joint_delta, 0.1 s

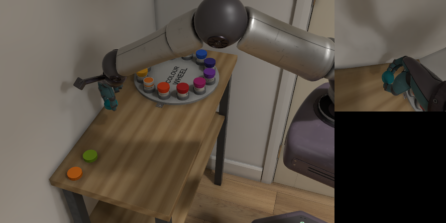R joints -39 63 -33 73 -7 29 63, 691 149 88, -2 -4 -100, 87 -50 0, 35, tips 15 22 124, 24 73 125, 6 72 125, -10 40 59, -21 40 53. Torso joints 701. Base. Camera 11 785 848, 44 -60 -66, -83 -56 -4

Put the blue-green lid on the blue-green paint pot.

R548479504541488465451485t501511498i499493499m500494499r500501499l500501499
